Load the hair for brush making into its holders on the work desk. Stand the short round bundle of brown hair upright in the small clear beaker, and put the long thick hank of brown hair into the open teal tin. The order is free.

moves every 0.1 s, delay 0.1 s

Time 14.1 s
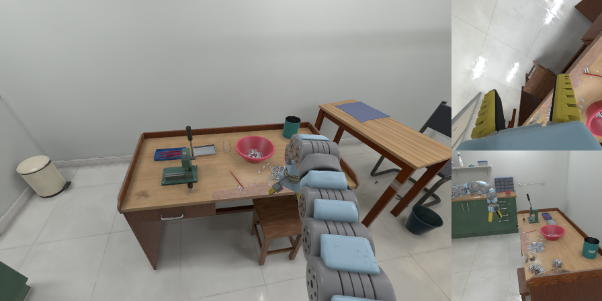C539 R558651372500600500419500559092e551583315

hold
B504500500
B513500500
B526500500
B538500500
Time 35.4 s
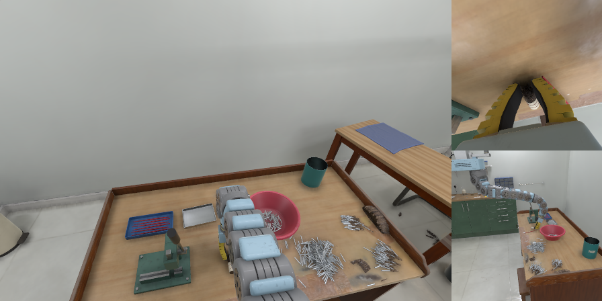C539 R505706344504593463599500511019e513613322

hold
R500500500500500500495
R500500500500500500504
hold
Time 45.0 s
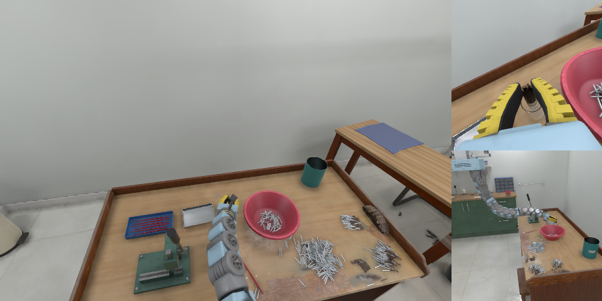C539 R506684397514538592599500485018e511659283

R500511499
R499505500
hold
hold
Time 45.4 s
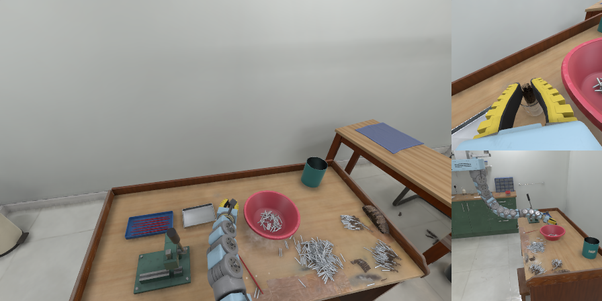C539 R506689397514538591599500484018e510661282

hold
hold
R500499500
hold
R500499501
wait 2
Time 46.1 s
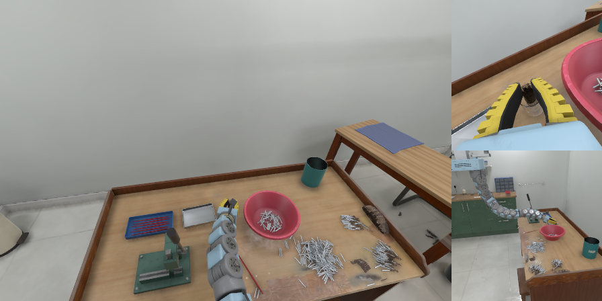C539 R506689397514538591599500484018e510661283

hold
R500500500500500500515
hold
hold
hold
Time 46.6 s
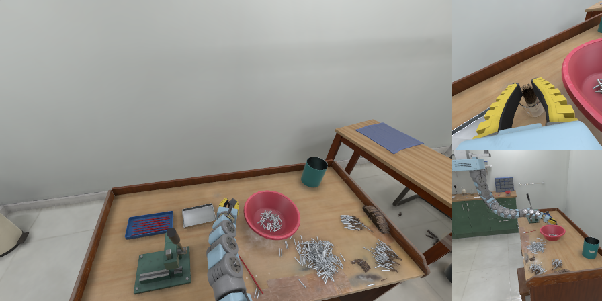C539 R506689397514538591599500484029e510661283

R500497500
R500493500
R500486500
R500478499498499500500
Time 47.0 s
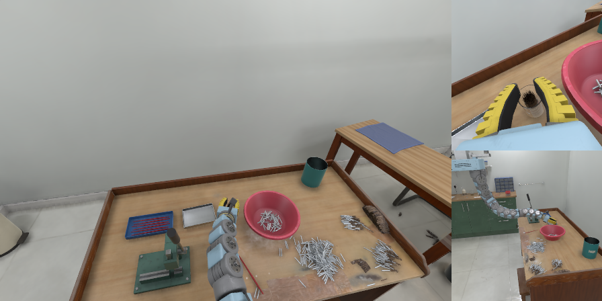C539 R506687397514538591599500484030e510660283

R501478498495499500504
R501483496490499500500
R499486494486498501504
R499487493484497502500
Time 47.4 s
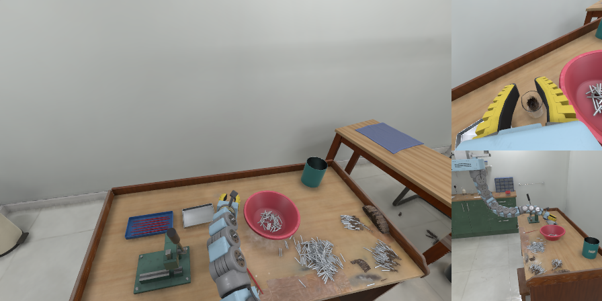C539 R506679396513545588599499486035e514653284

R499487493482497502500
R497486493482497502500
R498486493482497501504
R500486492481497501500
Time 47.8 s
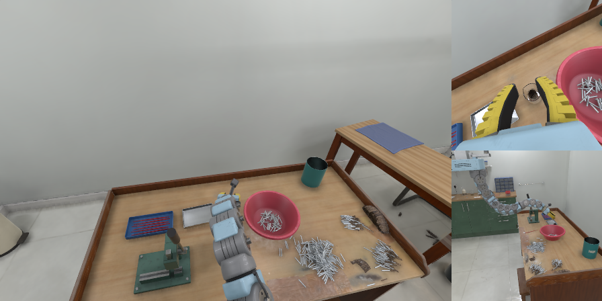C539 R505673393508566575600499491037e516643290

R500486492481497502500
R500486492481497502500
R499488492482497501503
R497487494485498501500
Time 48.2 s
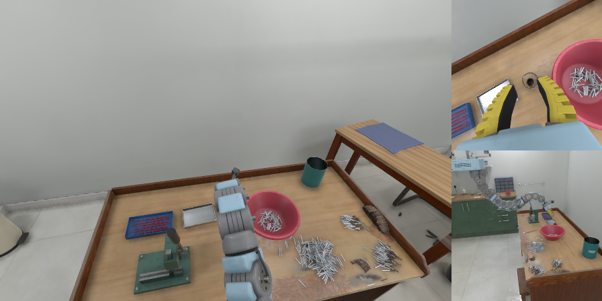C539 R505667389503584554600499496042e514630300

R498491495488498501500
R500496496491499501500
R500497498
R500499499498500500500
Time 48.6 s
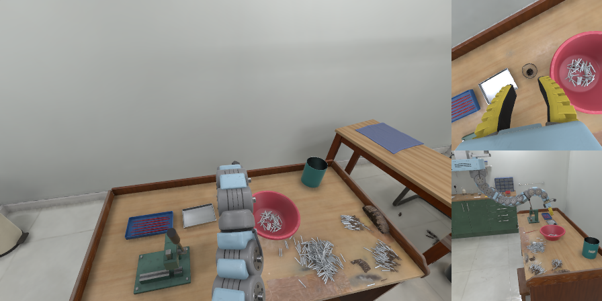C539 R504663387500592539600500500046e509620307

hold
hold
R500500499
B500500499
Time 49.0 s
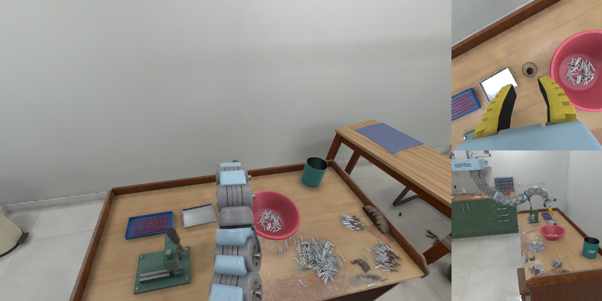C539 R504663386500593538600500500046e508619308

B503501496
B507501492
B511500488
B515501483
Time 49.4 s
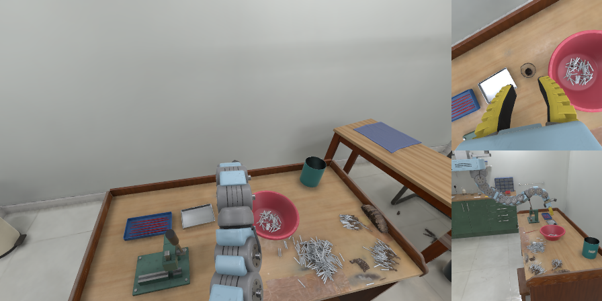C539 R504663386500593538600500500046e509619308

B520502479
B524502475
B527503471
B531504468
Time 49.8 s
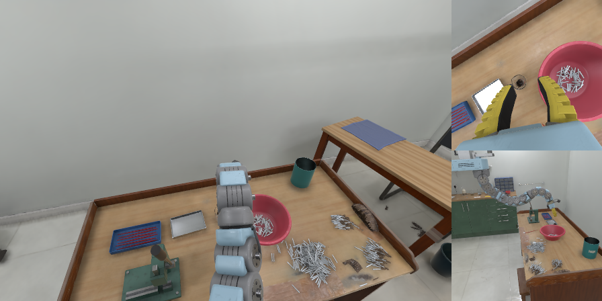C539 R504663386500593538600500500046e509619307

B535505465
B539507461
B542509457
B546511454
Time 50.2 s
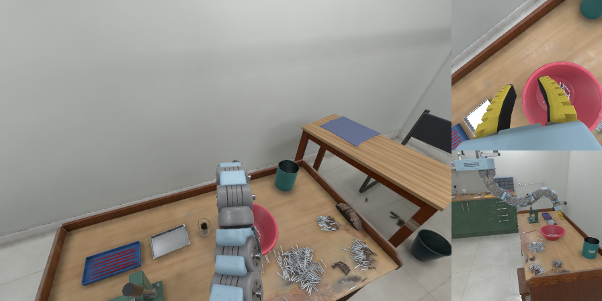C539 R504663386500593538600500500046e509619308

B549514452
B552517450
B555520447
B557523445
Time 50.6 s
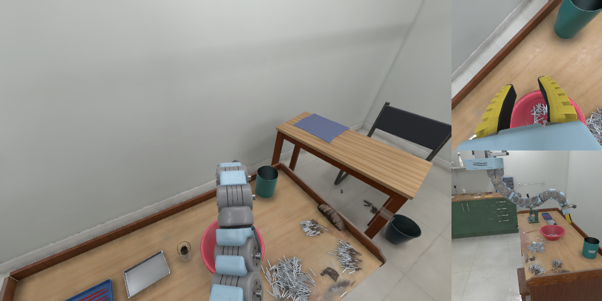C539 R504663386500593537600500500046e509619308

B558527443
B559531442
B560534441
B560538439
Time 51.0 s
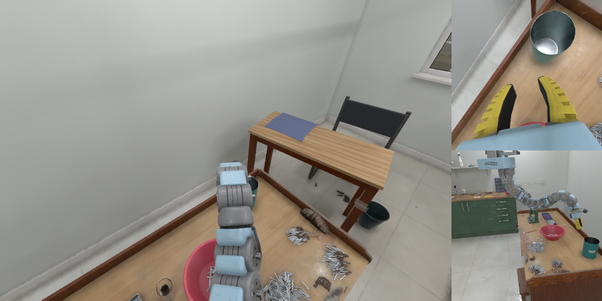C539 R504663386500593537600500500046e509619308

B559541438
B557544439
B554548439
B552550439
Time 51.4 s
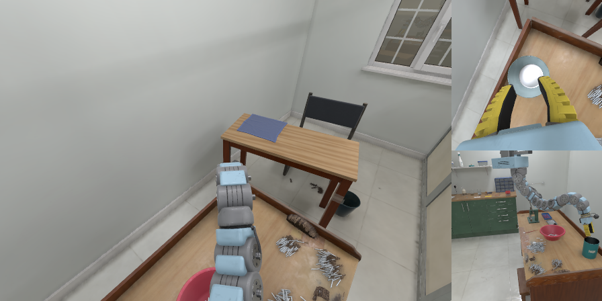C539 R504663386500593538600500500046e509619307

B550551439
B546552440
B542553441
B538554442
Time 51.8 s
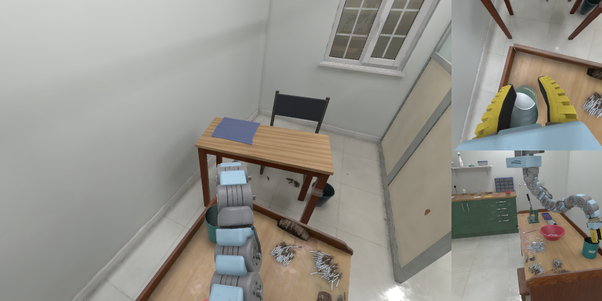C539 R504663386500593537600500500046e509619307

B534553444
B531552446
B527550448
B523548451
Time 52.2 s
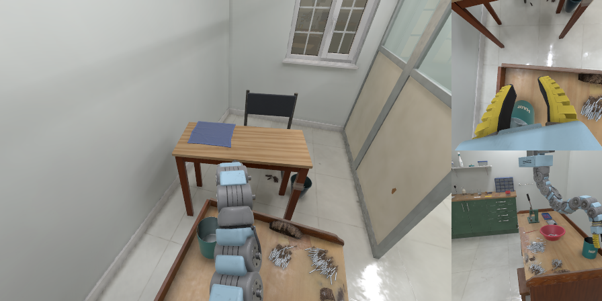C539 R504663386500593537600500500046e509619307

B519546454
B516543456
B514539459
B511535463
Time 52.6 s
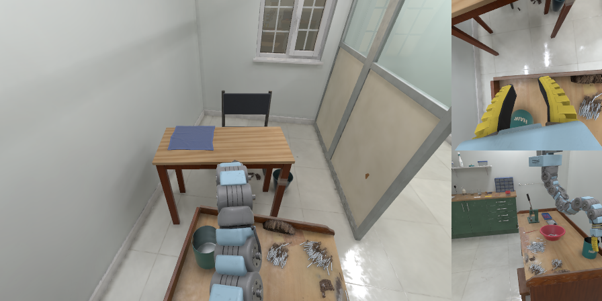C539 R504663386500593537600501500046e509619308

B508532467
B507529470
B506525474
B504521478
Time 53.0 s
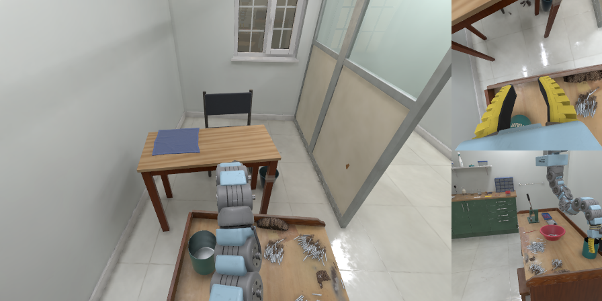C539 R504663386500593537600500500046e509619308

B502517481
B502513485
B502509490
B501505495
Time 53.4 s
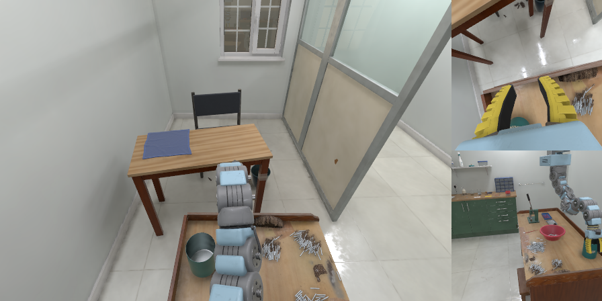C539 R504663386500593537600500500046e509619308

hold
hold
hold
hold
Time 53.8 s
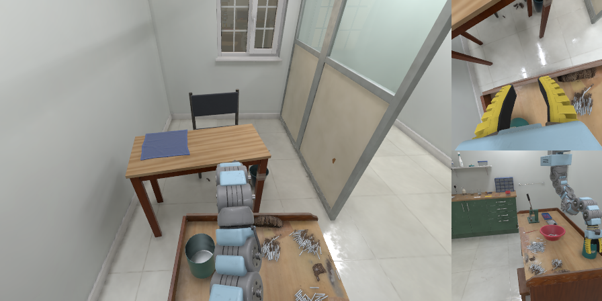C539 R504663386500593537600500500046e509619307

R501501500500502500500
R504502500501504500500
R507504501502507500500
R510507501502510501500
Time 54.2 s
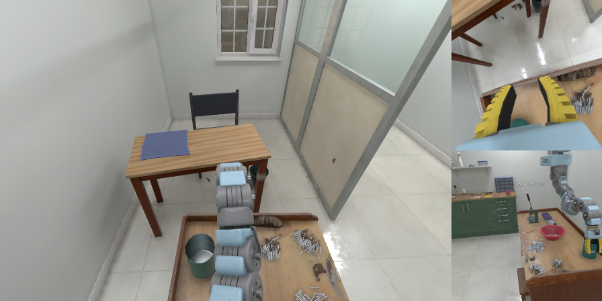C539 R505663386501592538600500497046e509620307

R512509502503513501500
R515509502503516501500
R516509502504517501500
R516509503504517501500
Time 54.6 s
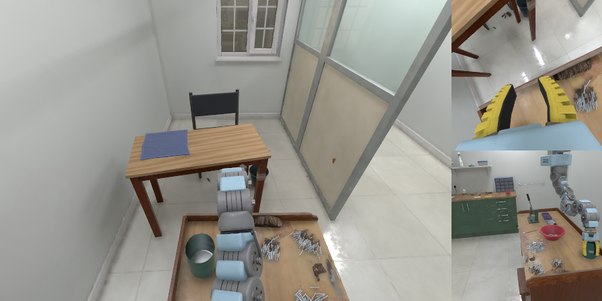C539 R511667387507591540597502477046e509622306

R516510501504517501500
R515509502504517501500
R516510501503517500500
R516510500503517500500
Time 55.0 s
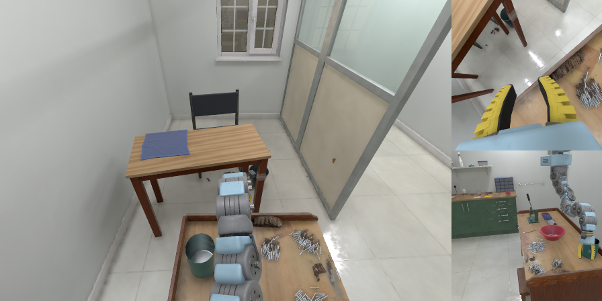C539 R518671388517589543588506453046e508625304

R517508500504517501500
R518506501504517501500
R519505501503517500500e496503504
R518504500503517500500
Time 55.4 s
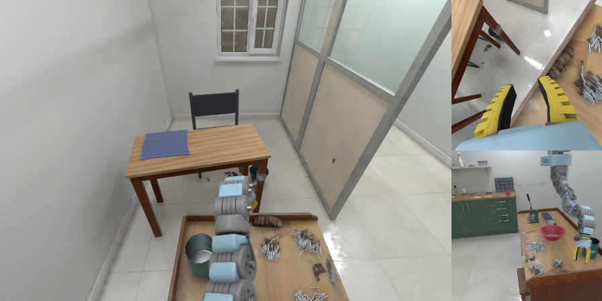C539 R526675388526587541572510432046e505625305

R519503500504517501500
R517504500504517501500
R519507499503517501500
R517506499503517501500
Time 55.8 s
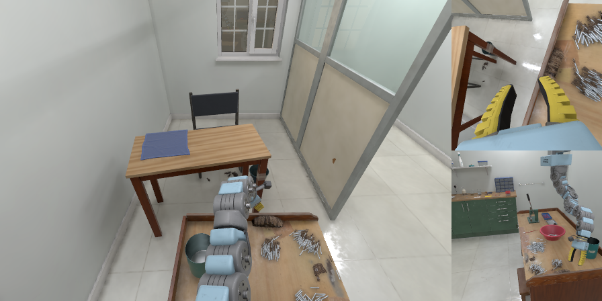C539 R534677388536586537551515416046e502624308

R516507499503517500500
R515508498503517500500
R511511498504517501500
R506514500504516501500
